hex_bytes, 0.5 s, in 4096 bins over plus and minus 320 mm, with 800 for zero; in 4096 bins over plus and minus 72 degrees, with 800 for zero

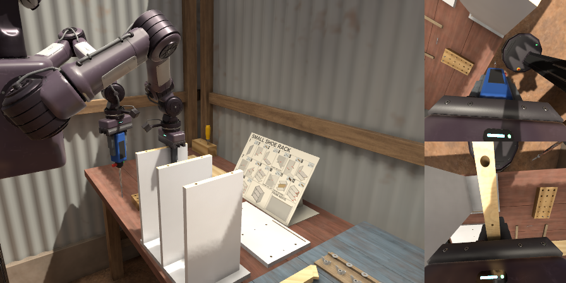R -138 419 1036, 0 100 0, -59 0 81, 16. L -333 381 1062, 0 100 0, -51 0 -86, 42. Base. Camera 711, 0 31 95, 100 -1 0

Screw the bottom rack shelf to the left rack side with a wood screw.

8007FD7FE800800800FEC6D57DB776800800800B5F800800800
